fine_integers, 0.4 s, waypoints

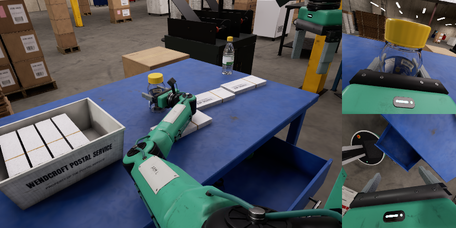R 550 24 1199, 0 1 -100, 99 11 0, 110. L 878 502 961, 61 79 0, 79 -61 0, 83. Camera -37 312 1392, 85 10 -51, 9 -99 -5
54952,2404,119932,-20867,-23419,-45,11000,87806,50166,96112,-16788,-8209,-16732,8279

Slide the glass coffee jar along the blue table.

54951,2420,119932,-20779,-23560,53,11000,87862,50233,96923,-16848,-8157,-16790,6731
